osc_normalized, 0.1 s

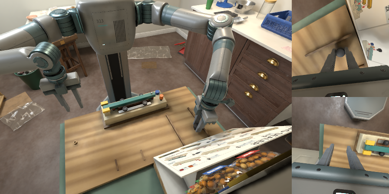R 475 -279 172, 0 0 -100, 0 100 0, 46. L 710 255 44, 0 0 -100, 96 -29 0, 31. Base. Camera 982 -131 688, -63 25 -73, 36 93 0

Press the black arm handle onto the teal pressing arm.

[0.000, 0.000, 0.000, 0.000, 0.000, 0.000, 0.28, 0.000, 0.002, 0.022, 0.000, 0.000, 0.000, 1.00, 0.000, 0.000, 0.000]
